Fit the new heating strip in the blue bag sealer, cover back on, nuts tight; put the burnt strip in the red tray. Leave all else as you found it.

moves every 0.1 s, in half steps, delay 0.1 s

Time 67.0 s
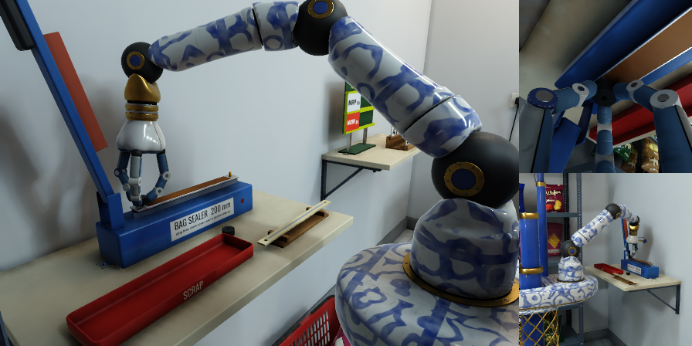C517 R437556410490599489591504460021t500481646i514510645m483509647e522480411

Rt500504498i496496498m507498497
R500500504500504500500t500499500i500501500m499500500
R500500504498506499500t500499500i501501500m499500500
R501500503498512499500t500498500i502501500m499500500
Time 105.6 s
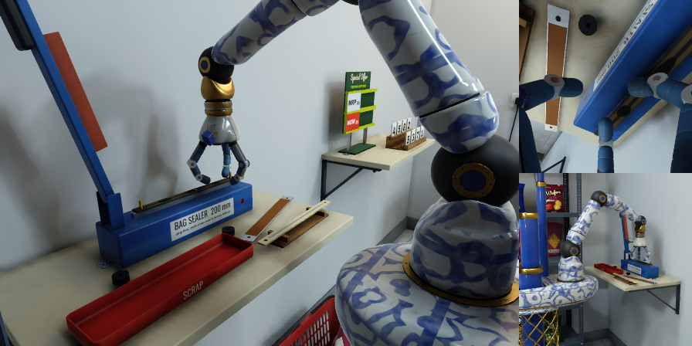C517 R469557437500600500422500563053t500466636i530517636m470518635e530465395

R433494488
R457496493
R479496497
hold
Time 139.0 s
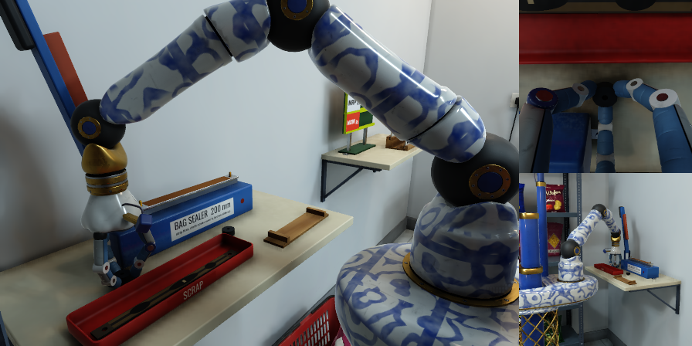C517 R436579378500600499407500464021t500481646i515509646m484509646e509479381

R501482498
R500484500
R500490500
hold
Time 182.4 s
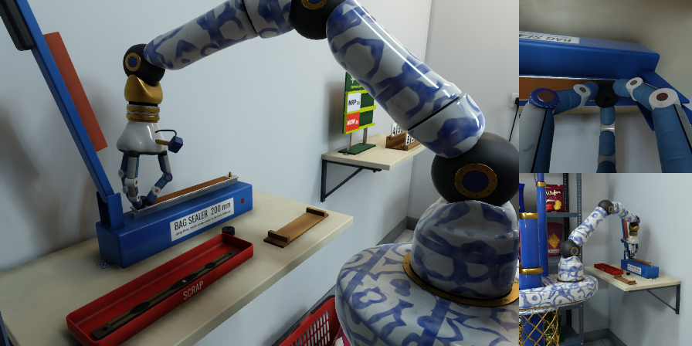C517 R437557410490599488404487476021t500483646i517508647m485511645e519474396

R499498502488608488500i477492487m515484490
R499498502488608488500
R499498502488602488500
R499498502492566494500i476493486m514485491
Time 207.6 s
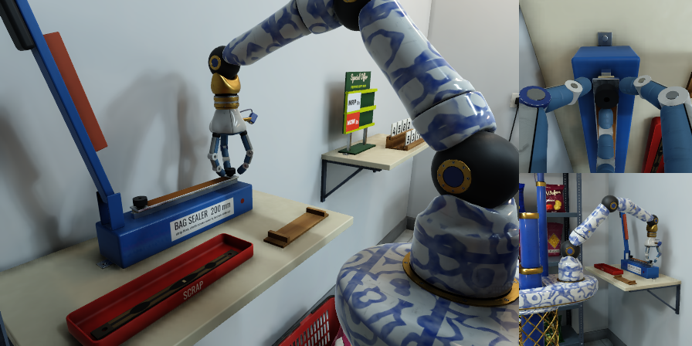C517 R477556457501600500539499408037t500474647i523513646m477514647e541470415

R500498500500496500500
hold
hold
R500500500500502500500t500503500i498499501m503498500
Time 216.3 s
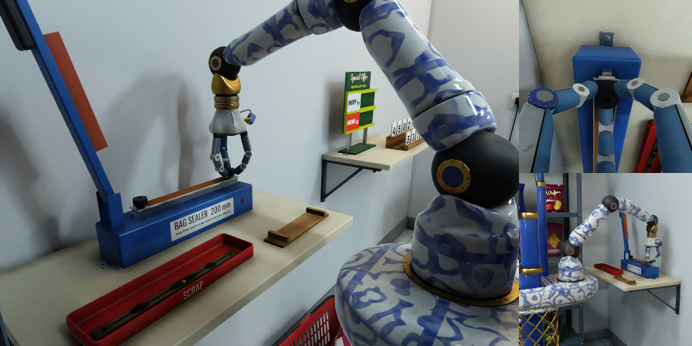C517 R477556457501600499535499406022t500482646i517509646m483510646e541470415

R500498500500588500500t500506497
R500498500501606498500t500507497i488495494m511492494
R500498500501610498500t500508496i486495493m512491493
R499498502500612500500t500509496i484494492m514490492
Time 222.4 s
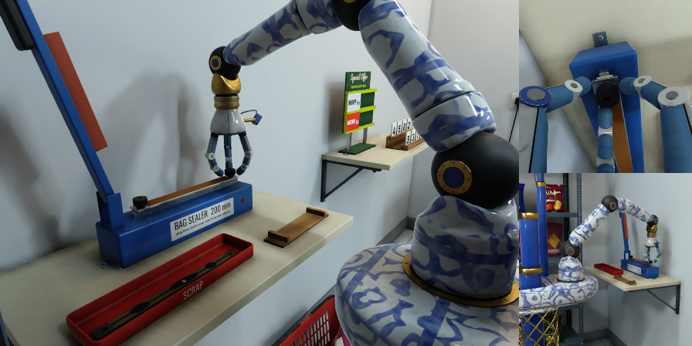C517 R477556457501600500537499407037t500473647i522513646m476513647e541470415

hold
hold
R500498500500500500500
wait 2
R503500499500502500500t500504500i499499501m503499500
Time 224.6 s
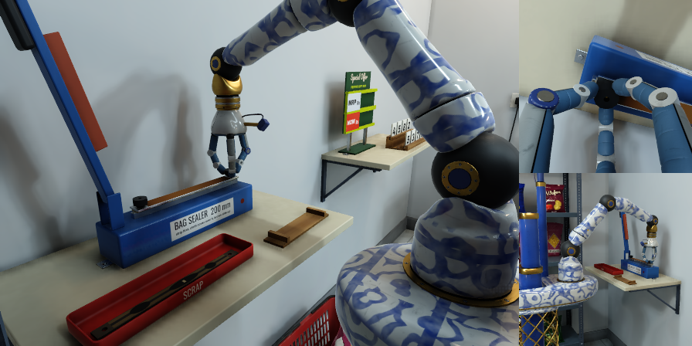C517 R477557457500600499411500455021t500483646i517507647m484510646e536468408

R496498503500610500500
R498498504502610501500
R498498504501612498500
R498498504501612498500
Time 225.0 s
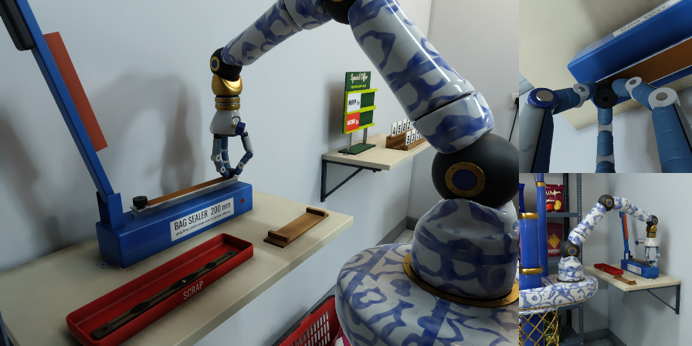C517 R477557457499600500406500535021t500482646i517507646m483509646e533468404

R498498504500612500500i481496491
R500498504502610501500
R500498504503610499500
R500498504501610498500
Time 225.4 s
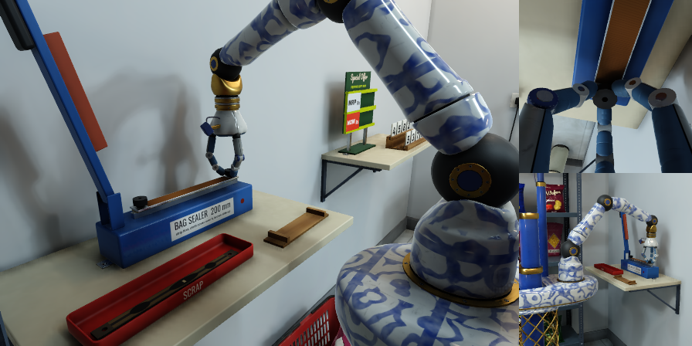C517 R477557457499600500464500593021t500481646i516507646m482508646e530468401

R501498503500610500500
R501498503500610500500e479504479
R501498503501610498500
R501498503501610498500
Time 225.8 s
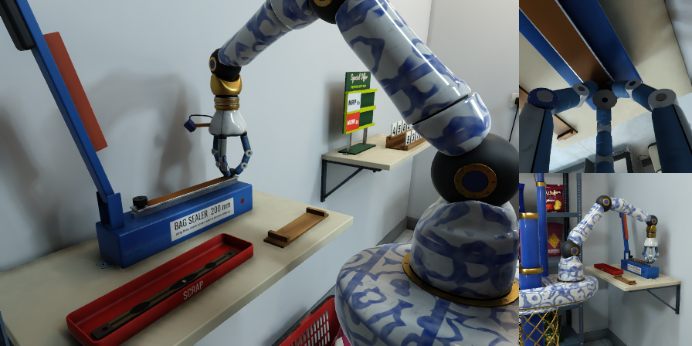C517 R477557457500600500544500590021t500482646i515508646m482508646e525469397

R502498501501610498500
R502498501501612498500
R502498501500612500500
R500498500502610501500i484494492m517493492
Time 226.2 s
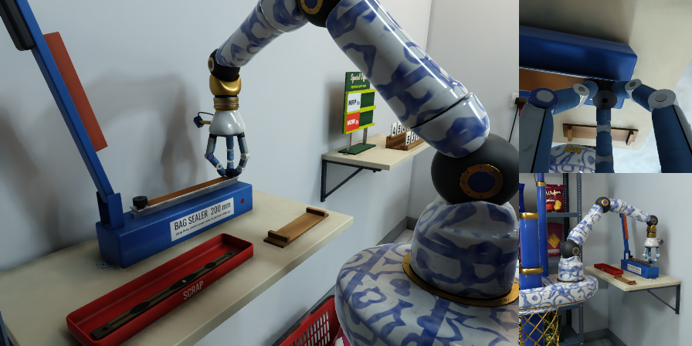C517 R477557458500600500596500527021t500482646i514509646m481508646e521471393

R501498498501602498500
R501496498501564498500
R500498500500522500500
hold
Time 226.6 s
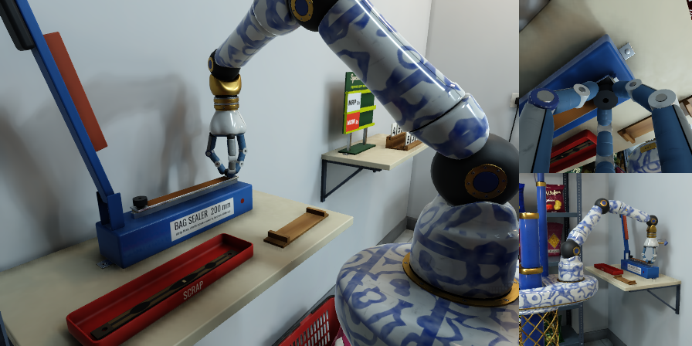C517 R477557458501600500595500469021t500483646i515509646m482509646e519472391

R501498498500500500500t500507497i488496494m512494495
hold
Rt500505498i491497496m509496496
Rt500502499i496499499m503498499
R500498500500498500500t500500499i499500500m499500500
R500498500500496500500t500499500i501501500m499501500
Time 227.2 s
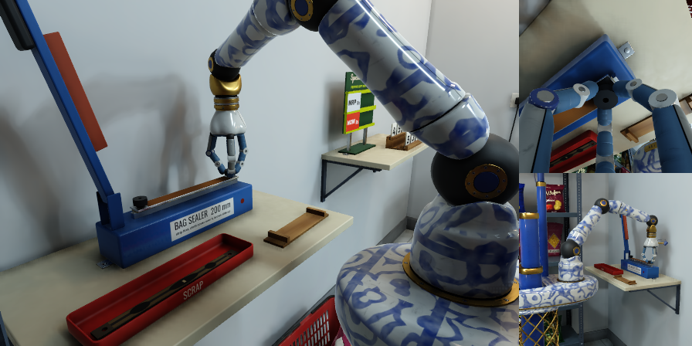C517 R477557458501600500595500469023t500482646i516509647m481509647e519472391

R500498500500488500500t500498500m499501500
R501498498500452500500t500498500i502501499m498501499
R500500500500412500500t500494500i506503500m496503500
R500500500499392502500t500494500i506503500
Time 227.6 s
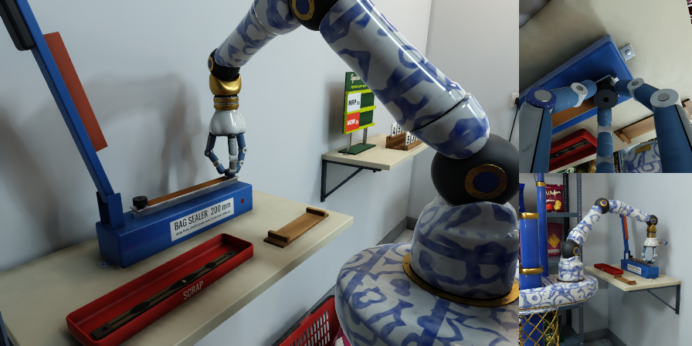C517 R477556457501600501600499495027t500479646i517510647m479511646e521471393

R500498500499390502500m498502500
R500498500500390500500m500501500
R500500500500390500500
R502500501500390500500
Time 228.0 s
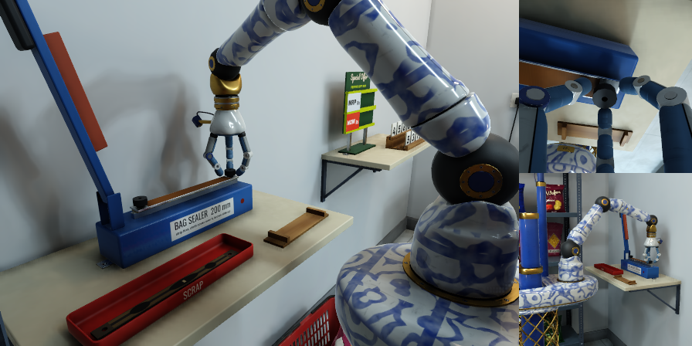C517 R477556457500600501572499570037t500474646i523513647m477513646e525469396

R502498501499388502500
R500498500499388502500
R500500500500388500500
R500500500500390500500
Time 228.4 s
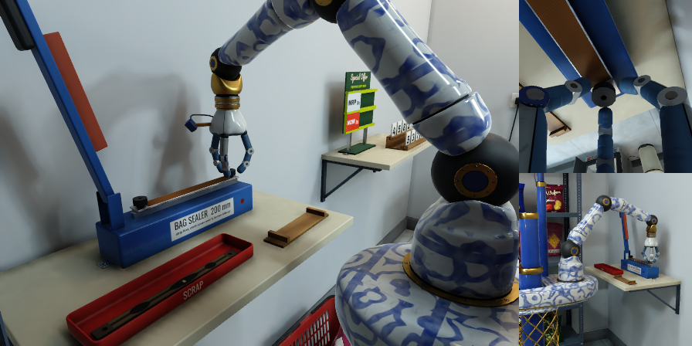C517 R477556457499600501496499600037t500474646i523513647m477513646e529468400

R500500500500390500500
R502500501500390500500
R500500500500390500500
R500498500500390500500
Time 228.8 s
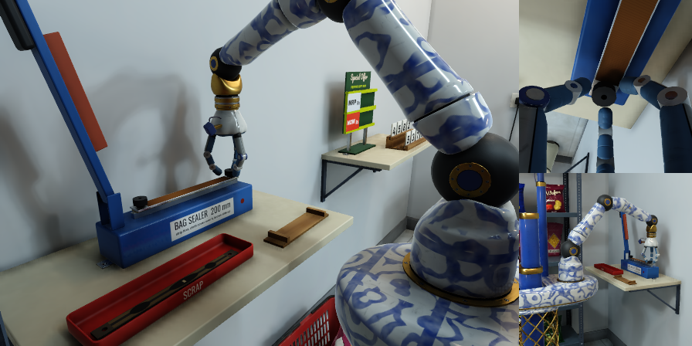C517 R477556457499600500423499564037t500474646i523513647m477513646e532467403

R500498500498390499500
R500500500498388499500
R500500500499390502500
R500500500499390502500
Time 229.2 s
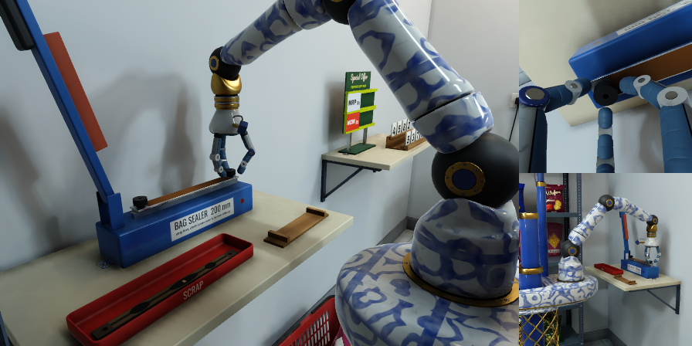C517 R477556457500600499401500486037t500474646i523513647m477513646e535468407

R500500500500390500500
R500500500500390500500
R500500500500390500500
R502500501499390502500
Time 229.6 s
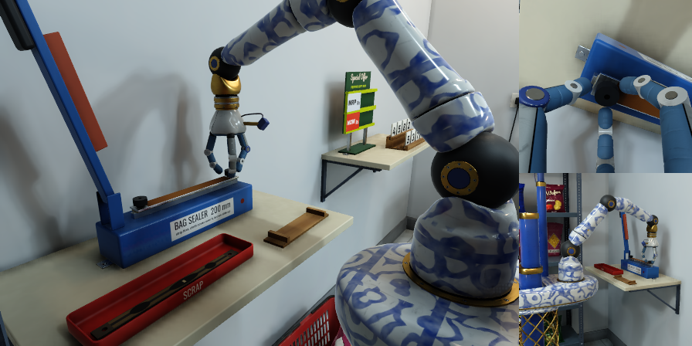C517 R477556457500600499452500412037t500474646i523513647m477513646e538469411

R500500500499388502500
R502498501500388500500
R500498500500398500500
R500500500500436500500
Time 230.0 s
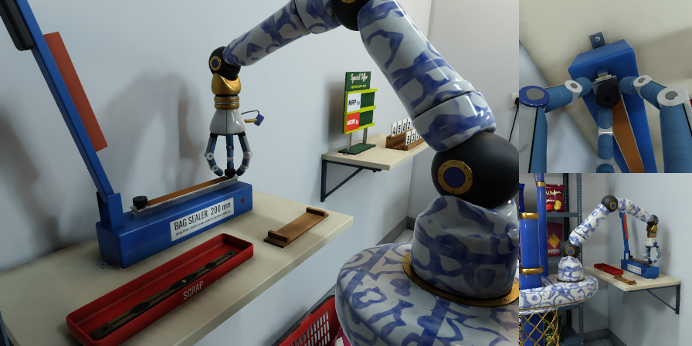C517 R477556458501600500522499403037t500474646i523513647m477513646e541470415

R500500500500478500500
R501500498
hold
Rt500501501i497498500m502499501
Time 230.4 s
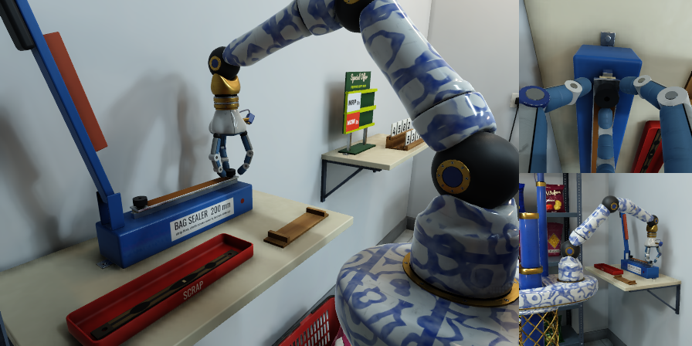C517 R477556457501600500540499408037t500474646i523513647m477513646e542470415

Rt500507501i495497500m507496501
R500500500t500510500m506497500
R500500500500502500500t500506500i495497500m506497500
Rm502499499
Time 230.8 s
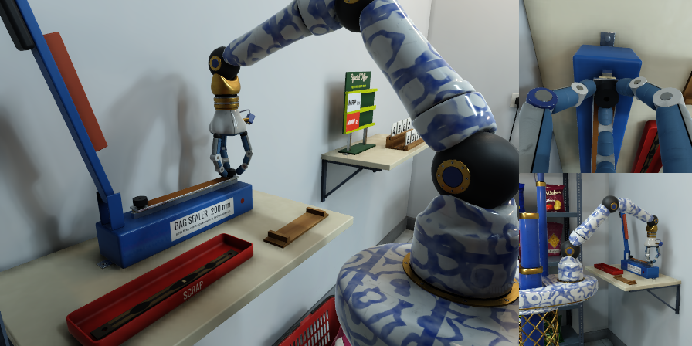C517 R477556457501600500540499408025t500481647i518510647m482511647e542470415

R500500500500502500500t500505497i492496496m509495495
R500500500500504500500t500511495i485492492m517490491
R500500500500504500500t500515492i480489488m521487487
R500500500502512501500i481490489m520488488
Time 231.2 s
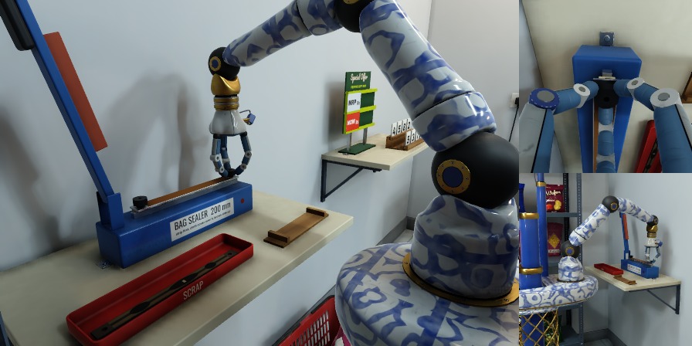C517 R477557457501600499537499407021t500483646i517509646m483510646e541470415

R502498501502548501500
R500498500500588500500
R499498502500608500500t500514493i480491489m521487488
R499498502500612500500t500516491i477490486m523485485
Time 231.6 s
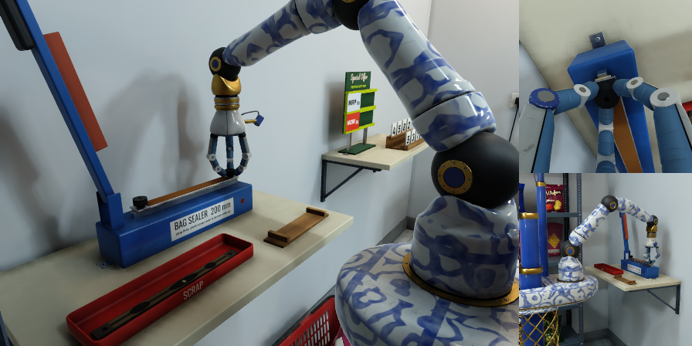C517 R477557457500600500483500401021t500483645i517508646m484510646e540469413

R500498500500610500500t500518490i474488484m525483483
R499498502500610500500t500519489i473488482m525482482
R497498501500612500500
R497498501501612498500
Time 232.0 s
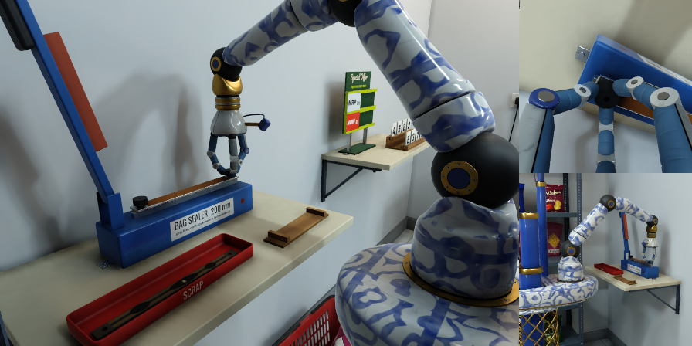C517 R478557457500600499411499455020t500483645i517507646m484510646e537468409

R497498501501612498500
R496498503500610500500i472490483
R498498504500610500500
R498498504500610500500
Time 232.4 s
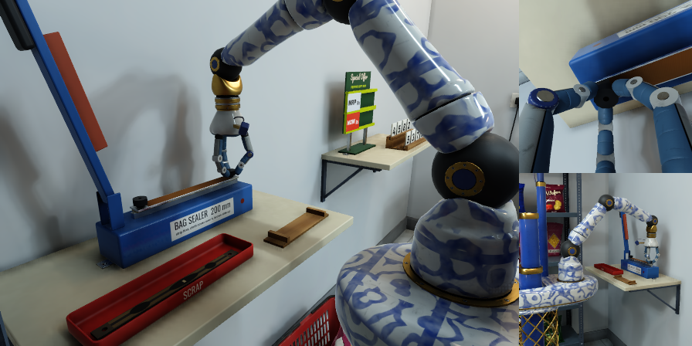C517 R477557457500600499403500525020t500483645i517507646m484509646e534468405

R498498504500612500500
R498498504502610501500
R498498504501610498500
R498498504501612498500
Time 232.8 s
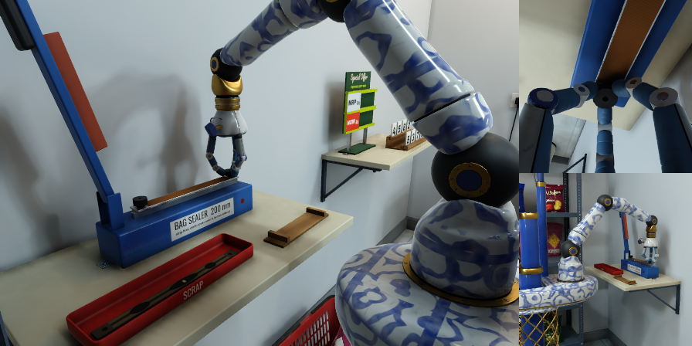C517 R477557457500600500454500589020t500482646i516507645m483508646e531468402

R500498504500612500500
R501498503502610501500i474491484e479504479
R501498503501610498500
R501498503501610498500
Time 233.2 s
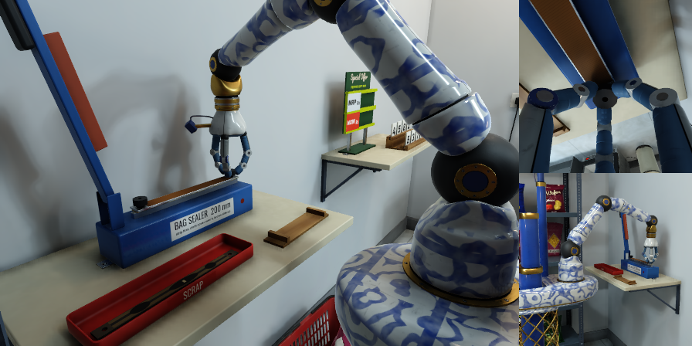C517 R477557457500600500534500594020t500482646i516508645m483508646e526469397

R501498503502612501500
R501498503502610501500
R499498502500612500500
R499498502501612498500
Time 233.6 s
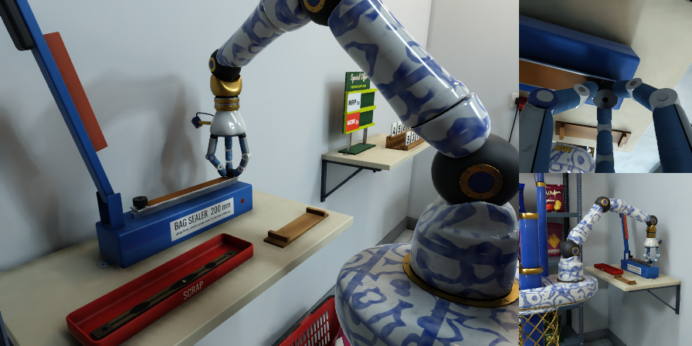C517 R477557457500600500593500538020t500483645i516508645m483509646e523470394

R499498502501612498500
R499498502500602500500
R499498502500564500500
R501498503500524500500t500519490i472494484m523479482
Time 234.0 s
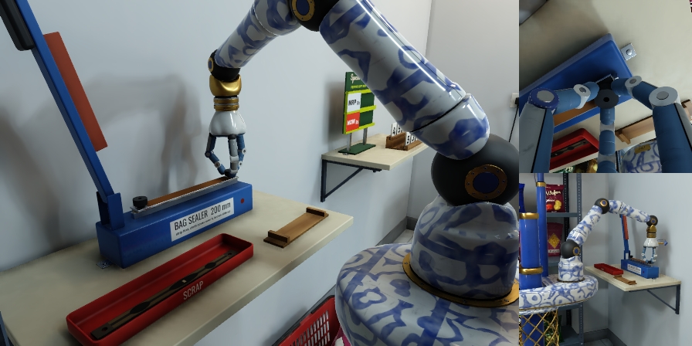C517 R477557457500600500596499471020t500484645i518505645m486513646e519472391

Ri470495483m522477482
hold
Rt500514493i478493488m519485487
Rt500505498i492499497m506493497
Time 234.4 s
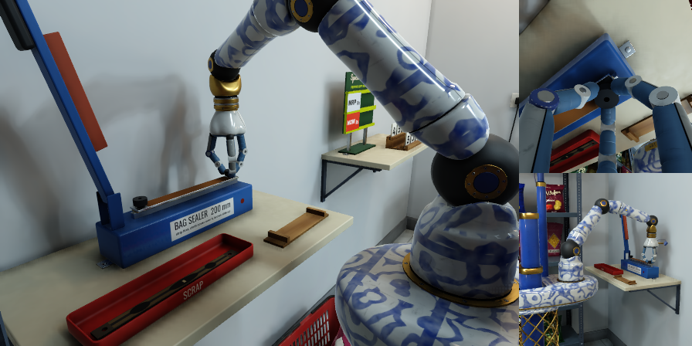C517 R477557457500600500595500469020t500484645i518505645m486513646e519472391

R502498501500498500500t500499500i501500500m500501500
R501498503500496500500t500499500i501501500m499501500
R501498503500488500500t500499500i501501500m499501500
R500500500502452501500t500498499i501501499m499500499
R500500500502414501500t500494500i504503500m496501499
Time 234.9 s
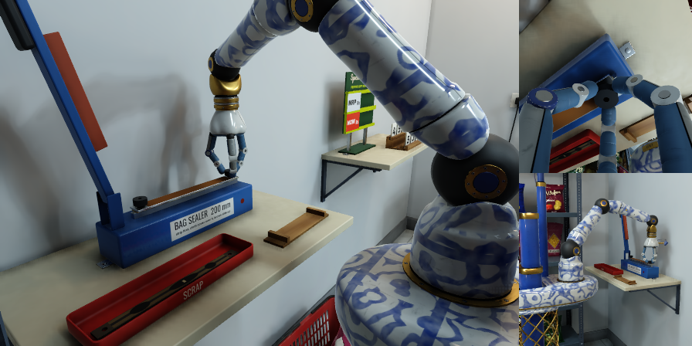C517 R477557458500600500597500477025t500481646i520506646m483514647e520471392

R501498498500396500500t500493500i503505500m494501499
R500498500500394500500t500495501i503506501m495500500
R502500501500392500500t500497501
R502500501500392500500m499499501
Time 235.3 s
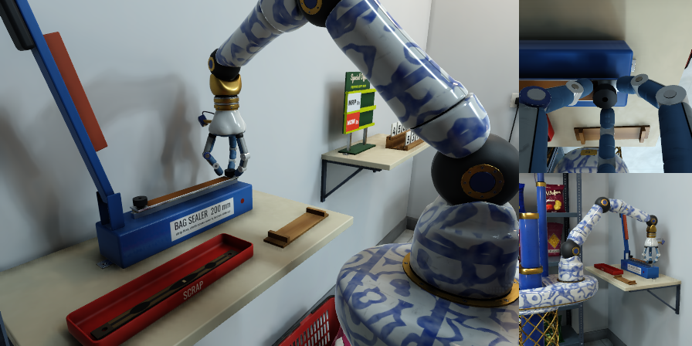C517 R477557457500600501586499551036t500475646i523511646m478515646e524469395

R500500500500394500500
R500500500499394502500i500501500
R500498500499392502500m500499500
R500498500500394500500
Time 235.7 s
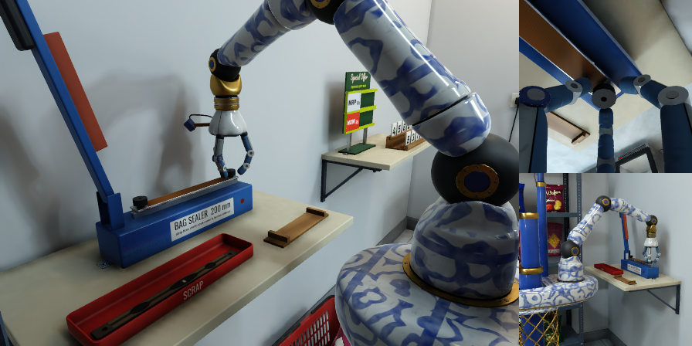C517 R477557457499600501522499597037t500474646i523513646m477514647e528468399

R500500500500394500500
R500500500498400499500
R500500500498438499500
R500500500500478500500
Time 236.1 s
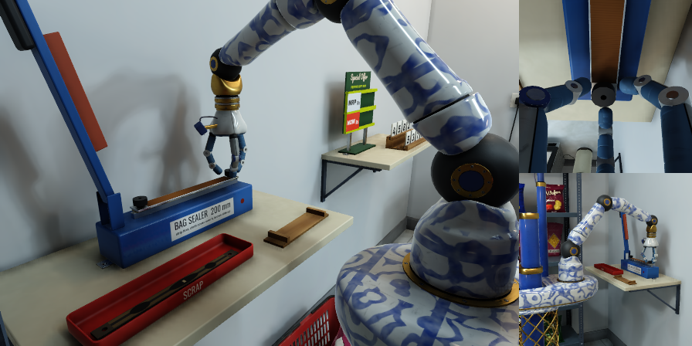C517 R477557457500600500451500587037t500474646i523513646m477513647e530468402

hold
hold
R500500500500502500500t500502500i498499500m503498500
R501500498500504500500t500508500i493497500m505497500
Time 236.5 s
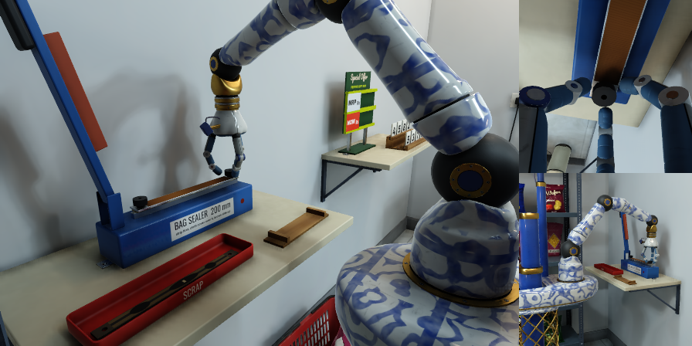C517 R477557457500600500447500585037t500474646i523513646m477513647e531468402

Rt500507500i491495500
R500500500500502500500i496498500m505497500
R500500500500502500500t500499500i496498500m505497500
R500500500500504500500t500505498i495497497m506497497
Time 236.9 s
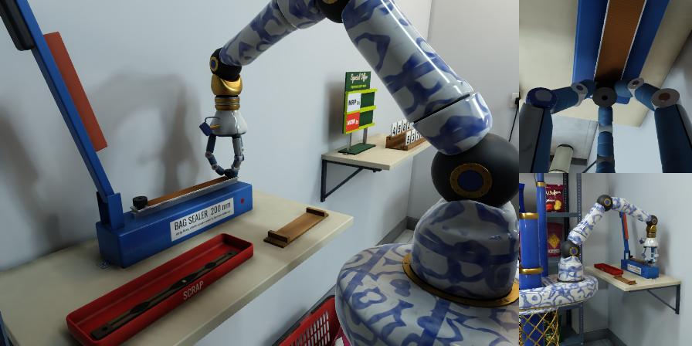C517 R477557457500600500449500586025t500479647i517510647m482510647e531468402

R500500500500504500500t500514493i484491491m515491491
R500500500500510500500t500518492i481489488m518489488
R500498500500548500500i482489489
R500498500500586500500t500516493m516489490
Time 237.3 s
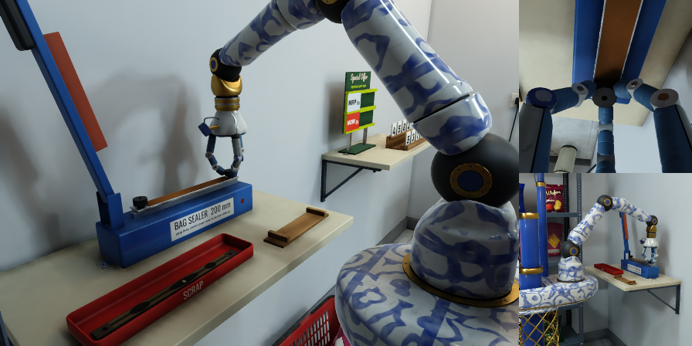C517 R477557457500600500464500593021t500481646i516508646m486511645e530468401

R498498499500604500500t500517492i480490489m515486490
R496498498500608500500t500519490i475492486m515483488
R496498500500610500500t500521489i471492484m516480487
R495498502503602499500t500522488i470492482m516478485
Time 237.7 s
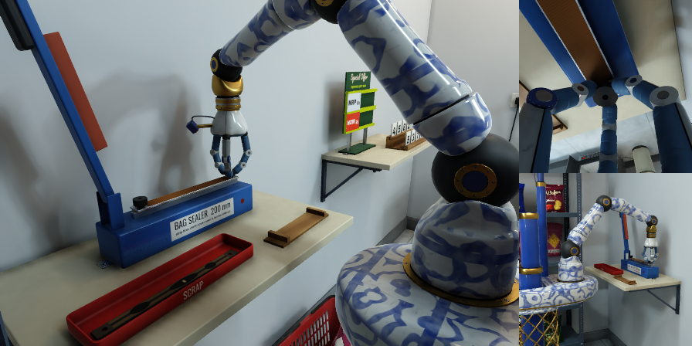C517 R478557457500600500531500595022t500481646i519504645m489514645e527469398

R499498502503564499500t500519490i474497486m513476486
R500496500502524501500t500520489i473500486m514473484
Rt500521489i472501485m514470483
Ri471503485m513469483
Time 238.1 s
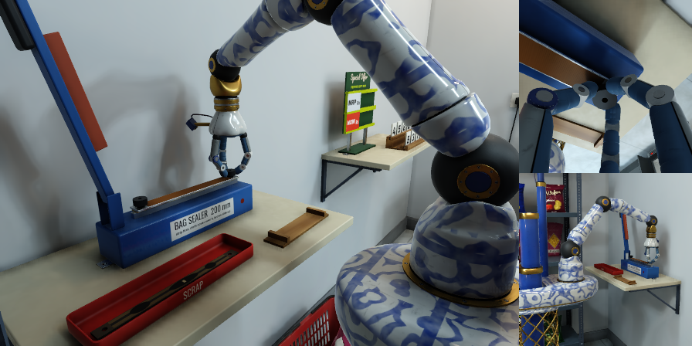C517 R477557457500600501564499577020t500482645i516500644m490516645e525469396

R502496501500508500500m512468483
R502496501500546500500t501521489i471505486m512467483
R500496500500580500500t501520489i470506486m511466483
R500496500500562500500
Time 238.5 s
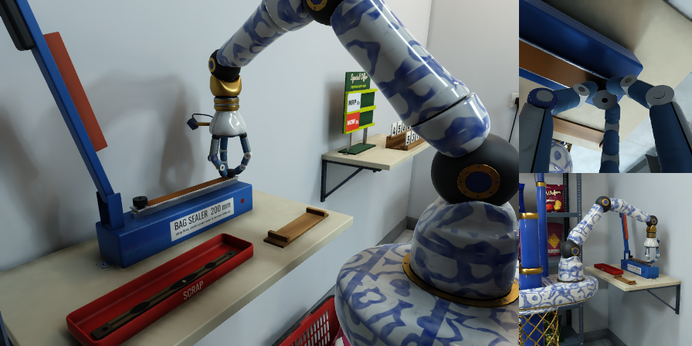C517 R477557457500600500579500561019t500482645i516500644m490516645e524470395

Rt501520489i470508486
Rt501521488i469510485
Rt501521488
R503496499t501521488m512465482
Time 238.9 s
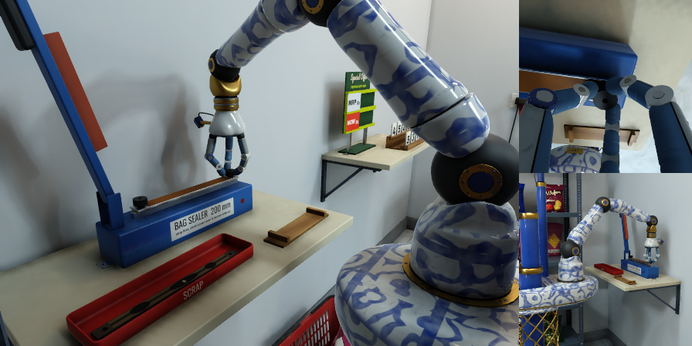C517 R477557458500600500589500546019t500483645i515500644m489517645e523470395

Rt501520489i470509486
R504496497500528500500t501520489
R504496497500570500500t501520489
R504496495500574500500t501520489
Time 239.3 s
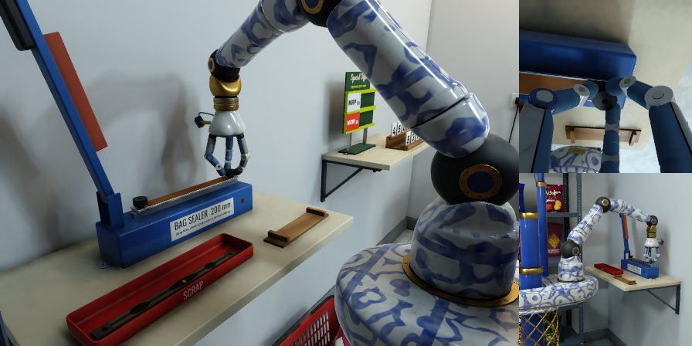C517 R477557458500600500594500533018t500483645i513499643m490517645e522470394

R503496493500542500500t502519489i473512487
Rt502518490
Rt502518490
Rt502518490
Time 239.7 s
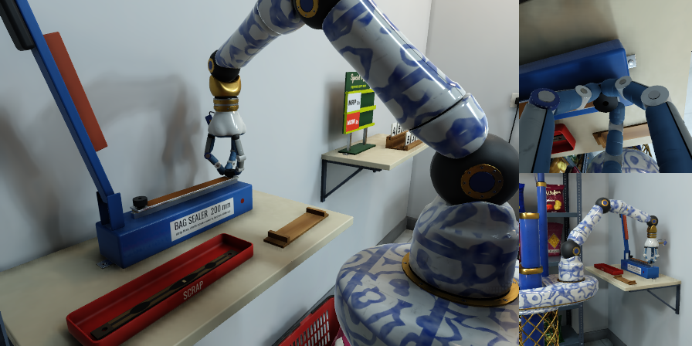C517 R477557458500600500600500508017t500485644i512496643m494520644e521471394

Rt501509496i486505495m509481492
Rt500499500i500499500m500499500
Ri501501500m499500500
Rt500499500i500502500m497500501
R504488497t500499499i500503499m496500500
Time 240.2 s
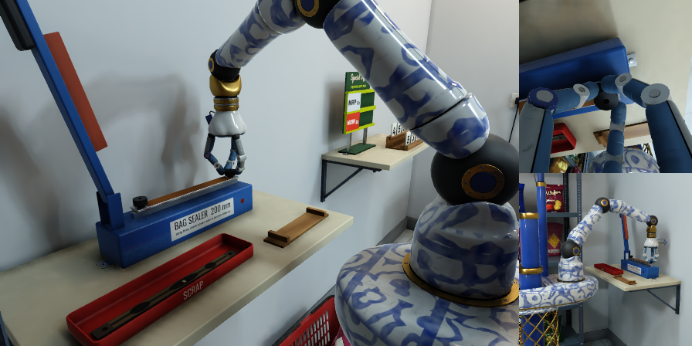C517 R477557457500600500600500507022t500483645i517495643m494522644e522470393

R503474499t500498499i500504499m496501500
R510456494t500490500i508512501m489502501
R519442483501498498500t500483502i514518503m482500503
R534438470501496498500t500482502i515518503m481501502
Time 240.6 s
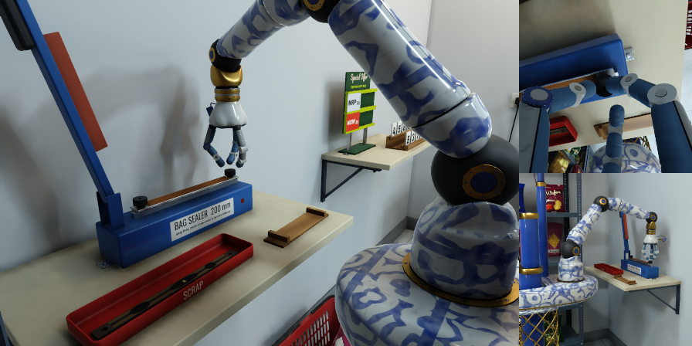C517 R479548456500600501600500507036t500473645i522505644m484522645e525467391

R549440459500494500500t500489501i510513502m485498501
R556446454498494499500m491498501
R554454453498494499500
R546464460498494499500i501502500m497498500
